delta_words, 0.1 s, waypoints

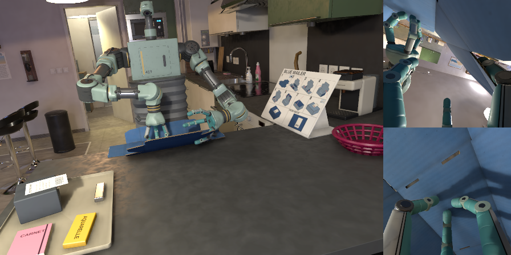R -198 436 1199, -1 100 -2, 74 2 67, 25, tips 0 -26 144, 15 9 142, -15 9 142. L -32 345 1107, -92 11 -38, 32 78 -54, 125, tips 0 72 146, 60 -35 146, -60 -35 147. Base. Camera 451, -3 30 95, 100 9 0

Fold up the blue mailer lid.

R right 1 down 6 away 4 tipaway 1 open 10t500499502i506503503m494503503 L left 7 up 2 away 31 tipnear 20 cw 5 tipright 11 close 2t500496501i500500500m500500500 B500500500
